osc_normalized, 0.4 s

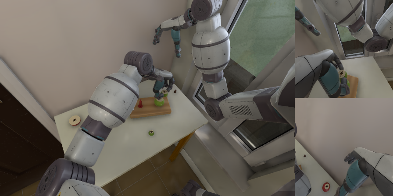R 593 -360 278, 0 0 -100, 100 0 0, 119, tips 21 -14 152, 30 130 154, 6 130 155. L 474 -236 127, -28 3 -96, -5 100 5, 17, tips 24 -33 134, 26 -84 135, 8 -56 79. Camera 229 197 723, 38 -47 -79, -72 -69 6

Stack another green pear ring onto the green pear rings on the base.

[0.000, 0.000, 0.000, 0.000, 0.000, 0.000, -1.00, 0.000, 0.000, 0.000, 0.000, 0.000, 0.000, 0.000, 0.000, 0.000, 0.081, 0.027, 0.001, 0.008, 0.002, -0.016, 0.98, 0.000, -0.007, 0.000, 0.000, 0.006, 0.000, 0.000, 0.000, 0.000]
